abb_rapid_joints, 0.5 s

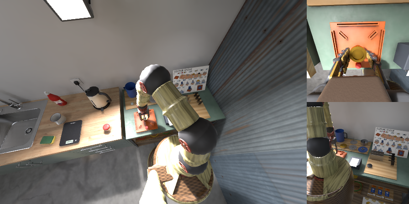R joints -30 20 46 99 0 16 24, 421 228 953, 0 0 -100, 13 -99 0, 56. Torso joints 421. Base. Camera 44 188 1895, 50 -6 -87, -11 -99 0
MoveAbsJ [-30.3,19.5,45.6,99.2,-0.5,15.6,23.6], vmax, fine, tool0;
g_MoveTo 55.9;
Set_torso [420.5];
Set_base [0.0,0.0,0.0];

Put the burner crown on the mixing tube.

MoveAbsJ [-30.4,20.9,46.2,98.4,-0.6,14.3,23.7], vmax, fine, tool0;
g_MoveTo 46.9;
